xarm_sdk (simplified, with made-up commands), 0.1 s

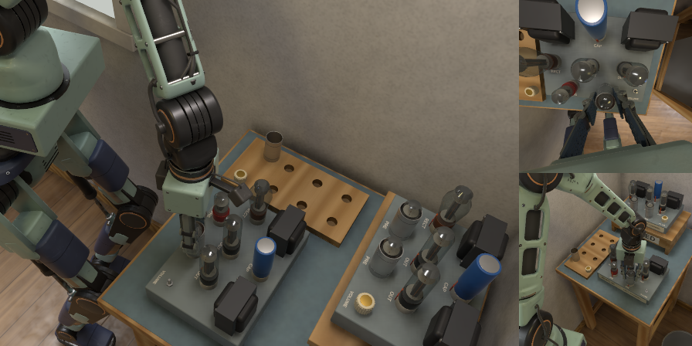R 402 -178 106, 0 0 -100, 2 -100 0, 35. Base. Camera 545 -605 833, -7 63 -78, 97 21 8
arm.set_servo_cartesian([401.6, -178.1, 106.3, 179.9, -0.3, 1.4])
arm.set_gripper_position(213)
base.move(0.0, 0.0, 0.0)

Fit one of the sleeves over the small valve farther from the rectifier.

arm.set_servo_cartesian([401.5, -178.1, 100.6, 179.9, -0.3, 1.4])
arm.set_gripper_position(158)
base.move(-0.2, -0.2, 0.0)
